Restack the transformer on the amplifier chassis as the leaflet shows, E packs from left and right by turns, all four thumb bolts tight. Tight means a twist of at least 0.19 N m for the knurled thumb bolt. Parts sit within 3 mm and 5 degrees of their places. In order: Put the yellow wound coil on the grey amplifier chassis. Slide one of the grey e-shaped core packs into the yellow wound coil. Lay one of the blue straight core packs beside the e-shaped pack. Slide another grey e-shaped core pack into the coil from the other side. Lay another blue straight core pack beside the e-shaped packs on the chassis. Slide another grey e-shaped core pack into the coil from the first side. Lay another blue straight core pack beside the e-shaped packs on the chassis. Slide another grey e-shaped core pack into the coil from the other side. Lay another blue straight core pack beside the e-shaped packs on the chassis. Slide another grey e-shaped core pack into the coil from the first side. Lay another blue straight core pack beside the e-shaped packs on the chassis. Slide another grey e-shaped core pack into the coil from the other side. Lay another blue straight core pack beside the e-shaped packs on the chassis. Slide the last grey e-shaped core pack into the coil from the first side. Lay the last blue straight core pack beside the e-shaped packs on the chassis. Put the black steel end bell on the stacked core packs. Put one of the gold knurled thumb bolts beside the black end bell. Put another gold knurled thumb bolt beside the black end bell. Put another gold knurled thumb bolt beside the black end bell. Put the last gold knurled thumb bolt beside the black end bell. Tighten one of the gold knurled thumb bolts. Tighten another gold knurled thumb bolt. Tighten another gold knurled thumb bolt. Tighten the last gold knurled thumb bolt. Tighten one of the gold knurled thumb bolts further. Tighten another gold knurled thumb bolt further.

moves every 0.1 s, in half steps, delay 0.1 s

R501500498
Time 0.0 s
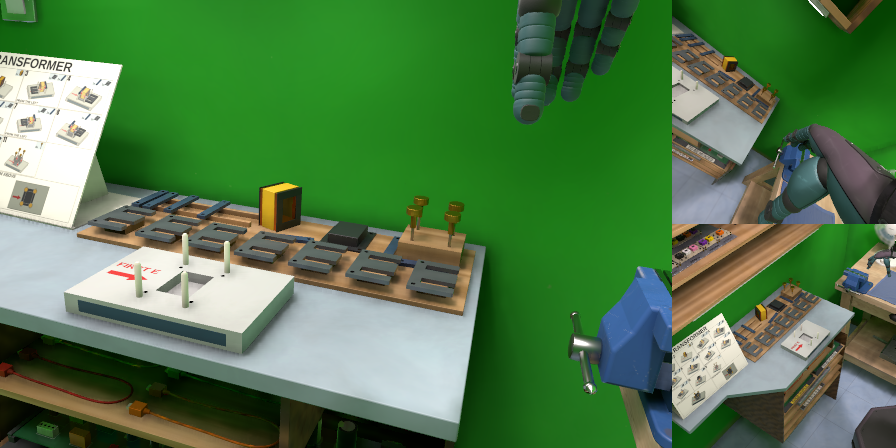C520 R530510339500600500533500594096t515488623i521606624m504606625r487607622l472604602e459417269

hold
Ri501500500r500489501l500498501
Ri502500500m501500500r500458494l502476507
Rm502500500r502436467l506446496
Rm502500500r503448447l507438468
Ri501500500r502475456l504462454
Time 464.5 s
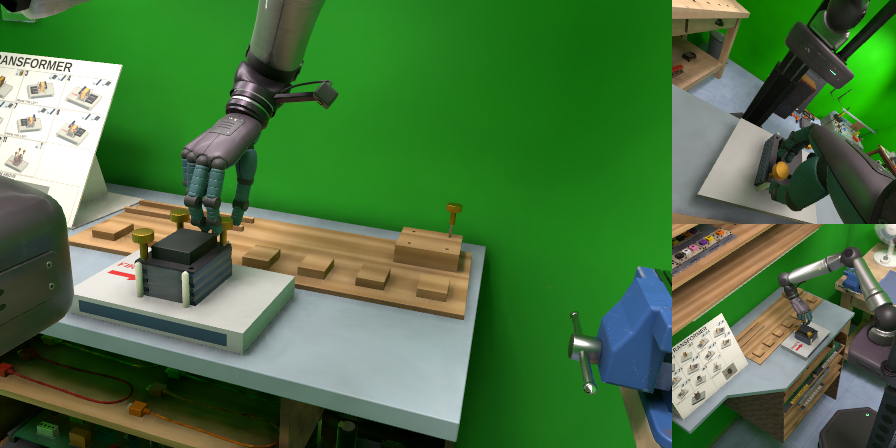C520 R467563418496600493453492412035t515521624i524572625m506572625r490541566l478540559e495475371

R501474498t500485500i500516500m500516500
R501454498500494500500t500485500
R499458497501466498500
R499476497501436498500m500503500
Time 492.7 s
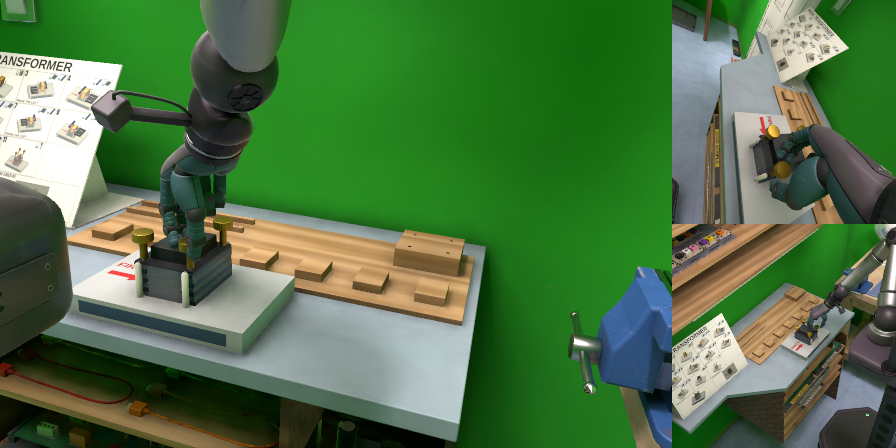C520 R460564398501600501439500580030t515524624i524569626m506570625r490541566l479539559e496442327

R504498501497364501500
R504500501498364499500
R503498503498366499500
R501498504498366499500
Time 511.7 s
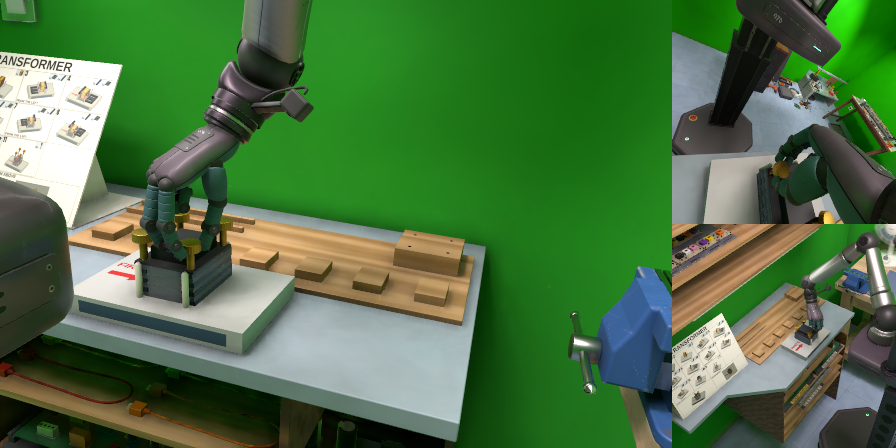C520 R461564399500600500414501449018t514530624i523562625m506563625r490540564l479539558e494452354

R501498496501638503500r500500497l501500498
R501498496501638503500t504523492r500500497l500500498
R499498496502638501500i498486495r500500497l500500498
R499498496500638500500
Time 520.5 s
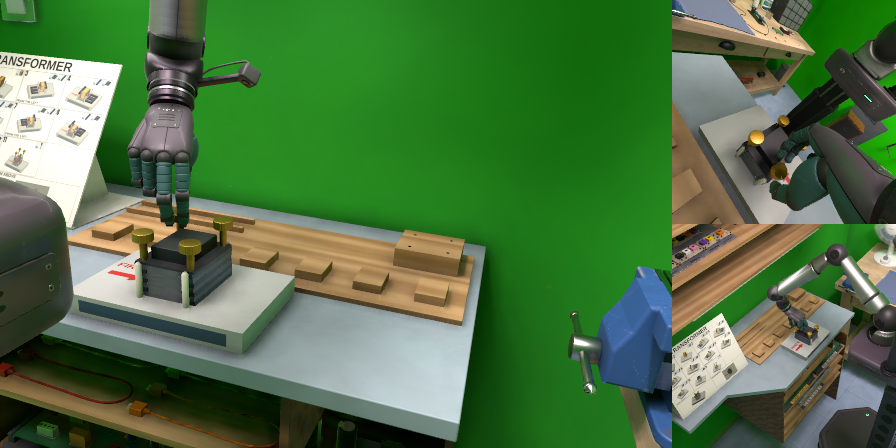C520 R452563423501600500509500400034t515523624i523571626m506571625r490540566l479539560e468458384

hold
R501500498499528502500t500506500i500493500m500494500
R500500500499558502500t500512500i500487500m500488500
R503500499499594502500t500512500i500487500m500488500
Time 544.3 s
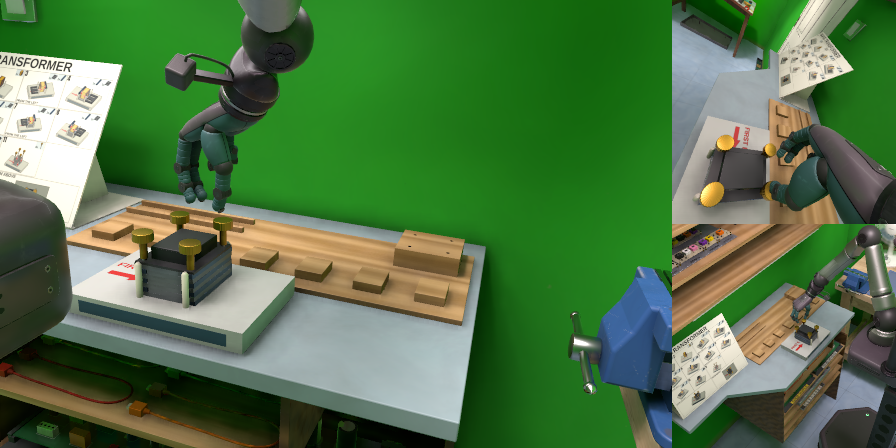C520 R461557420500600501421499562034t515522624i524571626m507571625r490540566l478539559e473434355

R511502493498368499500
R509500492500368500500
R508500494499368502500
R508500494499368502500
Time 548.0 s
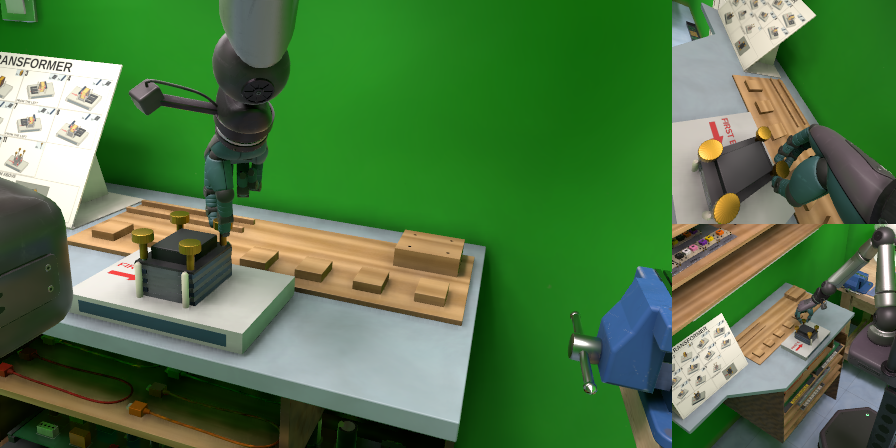C520 R467564418499600500480500598016t514530624i524561626m506562625r490541557l479540552e493443340

R499498496501636498500e480514571
R499498496501636498500i497488496r500501499l500501499
R499498496500636500500e462526599
R499498497498636499500
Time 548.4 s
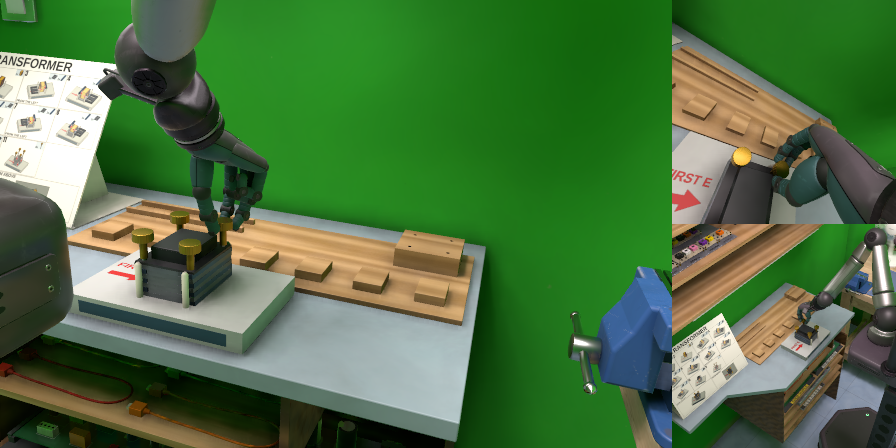C520 R467564418499600501560500580016t514530624i525560625m506562625r490542556l478541551e490445350

R499498497498636499500e467542592
R499498497498636499500
R499498497498636499500
R499498497497636501500
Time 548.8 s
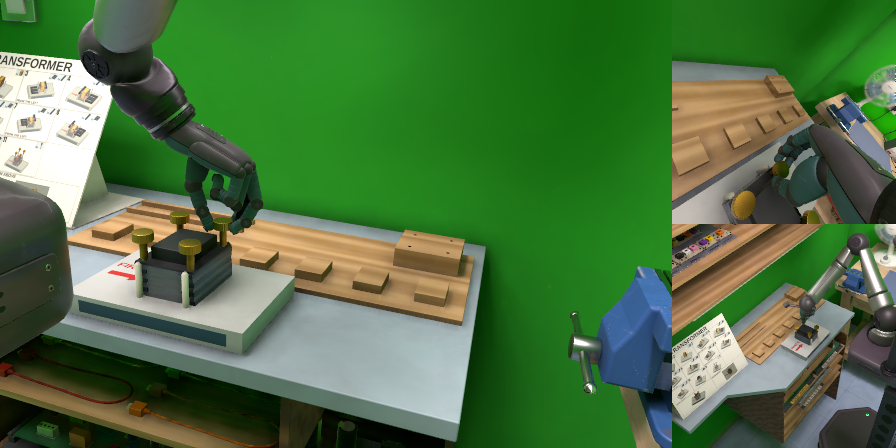C520 R467564418500600502600500508016t515530624i524561626m506562625r490542556l478542551e484451367

R501498498499636502500e500554544
R501498498499636502500
R501498498499636502500
R501498498499636502500
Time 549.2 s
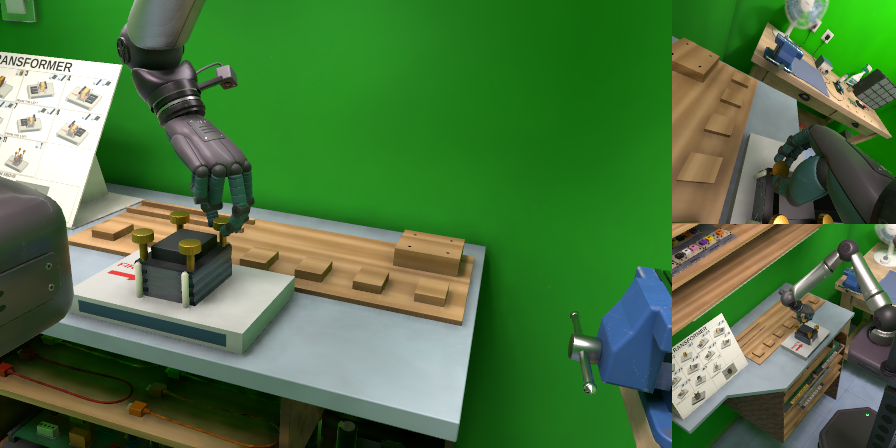C520 R467564418500600501572501431016t515530624i524561626m506562625r490542556l478542551e483460375

R501498498499636502500
R501498498501634503500
R501498498501622503500
R499498497500602500500
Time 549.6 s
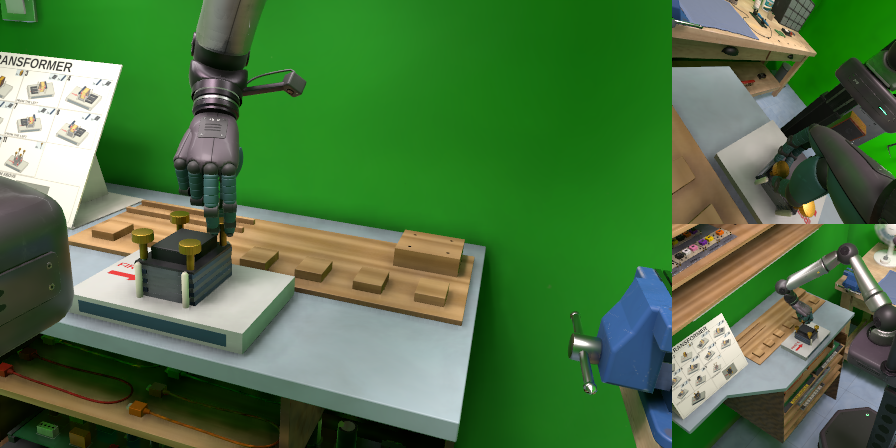C520 R467564418500600501496501400016t515530624i524561626m506562625r490542556l478542551e488466375

R499498497500566500500
hold
hold
hold
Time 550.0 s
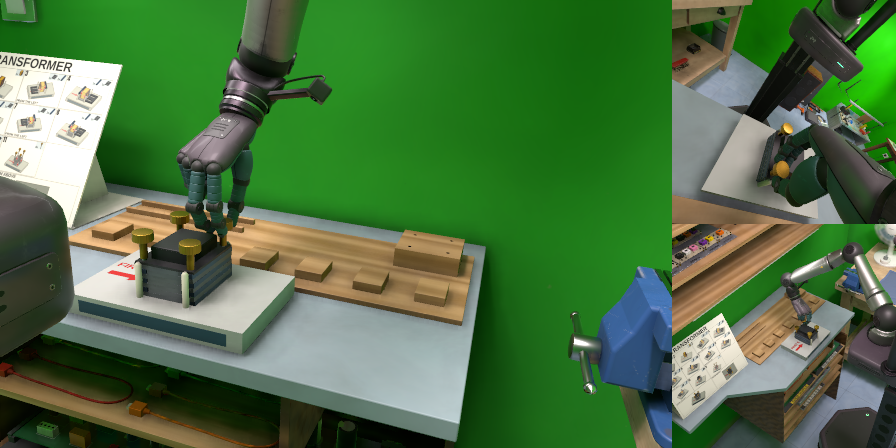C520 R467564418501600500450501413016t514530624i524561626m506562625r490542556l478542551e492467370

hold
hold
R499496497
hold
Rt502523492m500489495r500501500
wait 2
R499496497500472500500t501512497i499494498m500494498
R498496499500442500500t501500500i500499500m499500500r500499500
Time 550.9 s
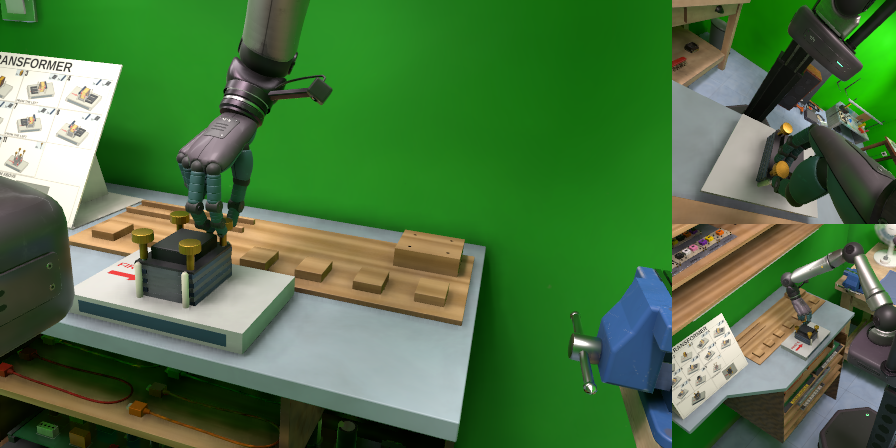C520 R467564418500600501451501413016t514530624i524561626m506562625r490543556l478542551e493467370

R498498499500406500500t500498500i500502500m500502500
R498498499501382498500t500496500i500504500m500504500
R498498499501368498500t499494499i500508499m500507499r500499502l500499501
R498498499499364497500t500495500i499508499r500497503l501497503
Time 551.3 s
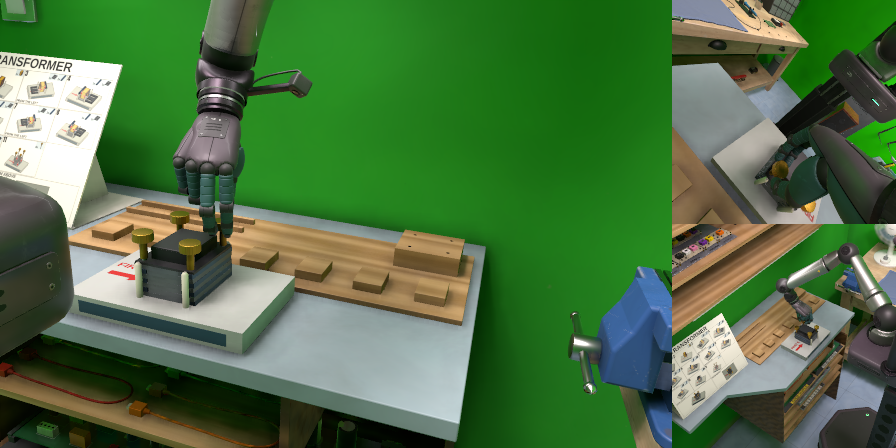C520 R467564418500600501507501400023t515526624i525564626m506565626r490542556l478542551e488466374

R499498497499364497500t500499500i499505500m500504500r500499506l500499504
R499498497499364497500i499501500m501501500r500499504l500499503e483462488
R499498497501364498500r500500503l501499506
R499498497501364498500i500499500r500500502
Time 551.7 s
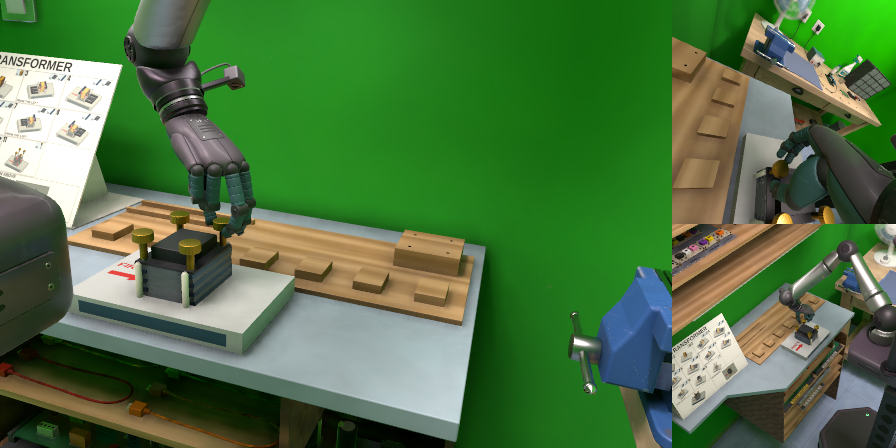C520 R466564418500600501580500439031t515524624i524570625m506570625r490540561l478540555e482460375

R501498496501364498500r500500502
R501498496501364498500r500500502e520452435
R502498494501364498500r500500502
R499498496501364498500r500500502e536462411
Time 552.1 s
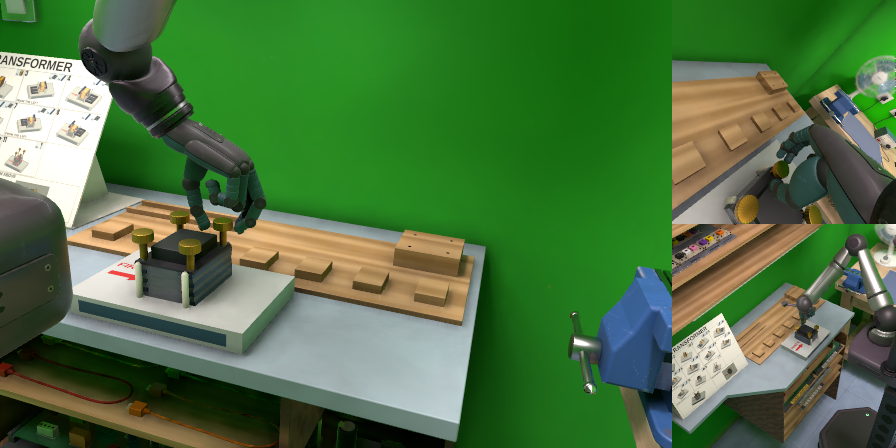C520 R467564418500600501598500520031t515524624i524570625m507570625r490540564l479539559e483451367

R500498494500364500500r500500502
R501498496500364500500
R504498495500364500500e538482401
R503498497502364501500
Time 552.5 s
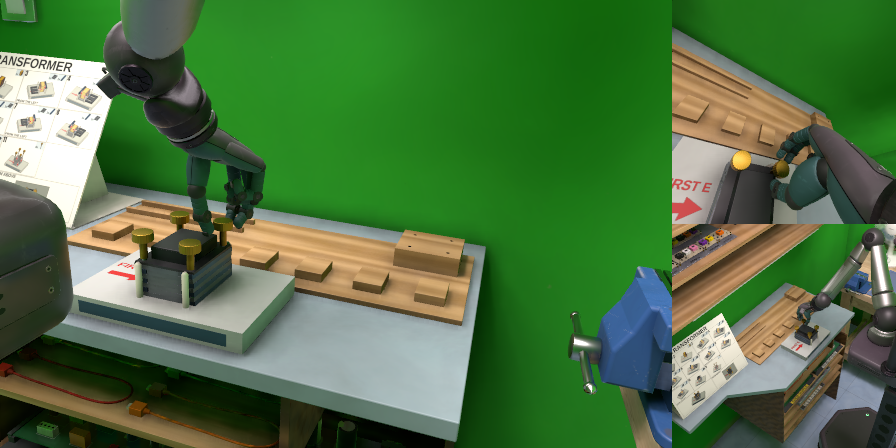C520 R466564418500600500550500587030t515524624i524570625m507570625r490540566l479539559e489444351

R503498497502366501500
R505498497502366501500
R505498497502364501500
R506498500500364500500
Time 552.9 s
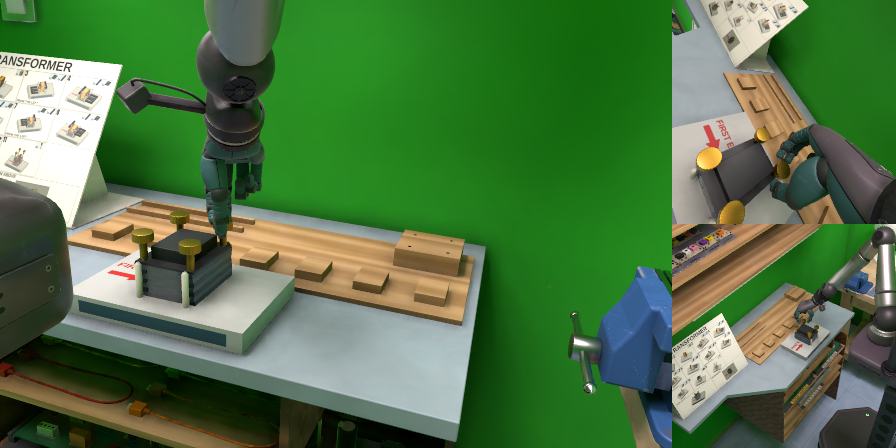C520 R466564418501600501469500595030t515524624i524570625m507570625r490540566l479539559e492442340

R506498500500364500500e512536546
R506500500500366500500
R504500499498366499500
R504498501498364499500
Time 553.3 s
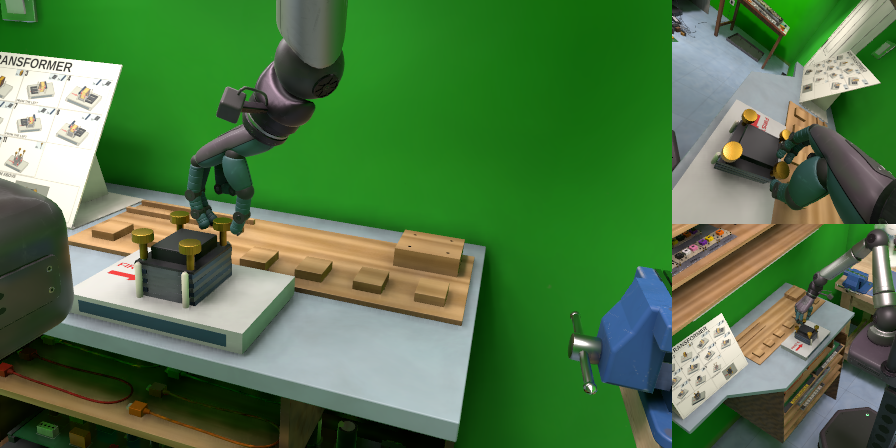C520 R467564417500600501408500539030t515524624i524570625m507570625r490540566l479539559e494448347

R503498503498364499500
R501498504498364499500
R499498504498366499500
R499498504499366497500
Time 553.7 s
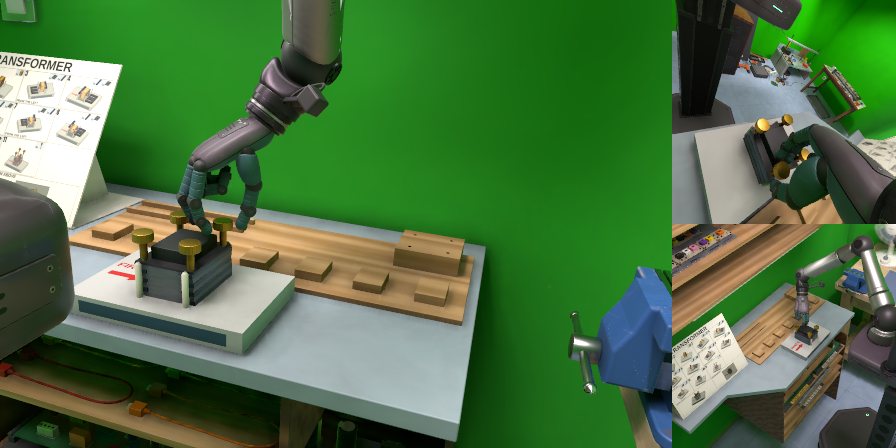C520 R467564417500600501410501457030t515524624i524570625m507570625r490540566l479539559e494457361

R499498504499366497500
R497498503499366497500
R497498503498378499500
R496498501498398499500
